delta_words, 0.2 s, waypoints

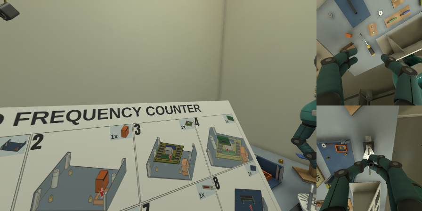R 374 157 219, 0 100 0, 37 0 -93, 0, tips 0 -10 145, 12 8 147, -12 6 146. L -295 -38 145, -1 100 0, 97 1 -22, 55, tips 0 37 145, 12 -36 147, -12 -36 147. Base. Camera 279, 0 11 99, 100 0 0

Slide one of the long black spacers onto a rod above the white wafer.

R right 4 down 2 away 3 tipnear 1 tipright 1t500506498i500494498m500496498 L right 0 open 1t500500500i500500500m500500500 B500500500
